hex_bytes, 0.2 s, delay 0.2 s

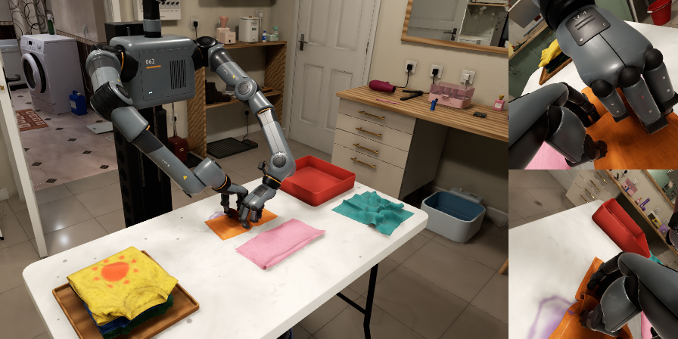R -41 717 1155, 9 100 -4, 72 -4 69, 32, tips 17 23 123, 26 72 124, 6 72 124, -13 41 67. L 15 718 1097, -5 100 0, 72 4 69, 32, tips 17 -23 123, 26 -72 125, 6 -72 124, -13 -41 67. Base. Camera 735, 2 43 90, 100 -4 0

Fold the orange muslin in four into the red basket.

8018057FE7F97F4801FED8088507E97F67CE7F98007D47FC7FF8017E97FC8057F8800800800FE18077AE7E87F68337F98008337FE8008007EF800800800
